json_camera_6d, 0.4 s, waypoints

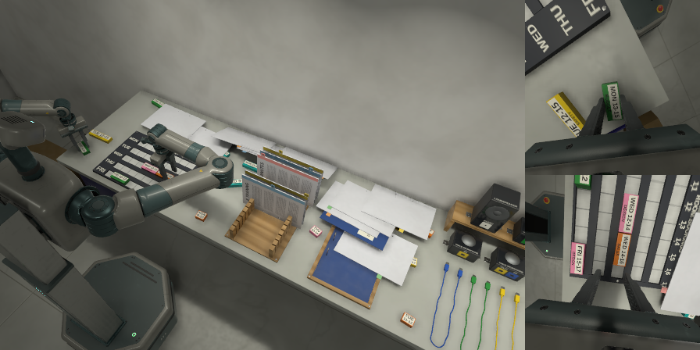R -434 -4 1674, -1 63 77, 47 -68 56, 54. L -940 -148 1865, -1 64 77, -78 47 -41, 35. Base. Camera 1387, 2 -63 -77
{"right": {"position": [-0.434, -0.004, 1.674], "rotation": [-0.880, -0.375, 0.290, 0.474, -0.678, 0.562], "gripper": 0.054}, "left": {"position": [-0.940, -0.148, 1.865], "rotation": [0.623, 0.608, -0.492, -0.782, 0.473, -0.406], "gripper": 0.035}, "base": [0.000, 0.000, 0.000]}

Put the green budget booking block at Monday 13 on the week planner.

{"right": {"position": [-0.358, 0.066, 1.617], "rotation": [-0.890, -0.364, 0.276, 0.456, -0.680, 0.574], "gripper": 0.054}, "left": {"position": [-0.939, -0.152, 1.858], "rotation": [0.623, 0.609, -0.491, -0.782, 0.473, -0.406], "gripper": 0.025}, "base": [0.000, 0.000, 0.000]}
